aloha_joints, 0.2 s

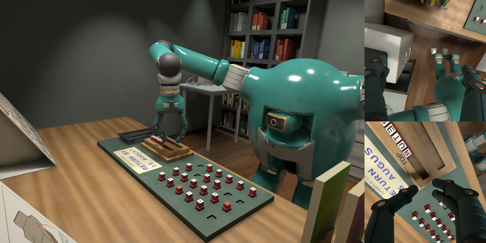R joints 126 90 -92 118 -72 83 95, 441 -272 96, -6 2 -100, -74 67 6, 24, tips 0 -22 146, 12 20 146, -12 20 147. L joints 150 96 -72 118 -46 115 -25, 329 277 322, 0 -1 -100, -1 -100 1, 126, tips 0 75 145, 12 -74 147, -12 -74 147. Torso joints 366. Base. Camera 1002 219 376, -75 -60 -29, -63 77 4
[2.618, 1.684, -1.258, 2.059, -0.808, 2.007, -0.444, 1.00, 0.000, 0.075, 0.145, 0.012, -0.074, 0.147, -0.012, -0.074, 0.147, 2.207, 1.566, -1.610, 2.058, -1.254, 1.457, 1.660, 0.19, 0.000, -0.022, 0.146, 0.012, 0.020, 0.146, -0.012, 0.020, 0.147, 0.366, 0.000, 0.000, 0.000]

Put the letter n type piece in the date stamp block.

[2.616, 1.685, -1.259, 2.061, -0.808, 2.004, -0.445, 1.00, 0.000, 0.075, 0.145, 0.012, -0.074, 0.147, -0.012, -0.074, 0.147, 2.248, 1.425, -1.641, 2.031, -1.246, 1.420, 1.769, 0.19, 0.000, -0.022, 0.146, 0.012, 0.020, 0.146, -0.012, 0.019, 0.146, 0.366, 0.000, 0.000, 0.000]
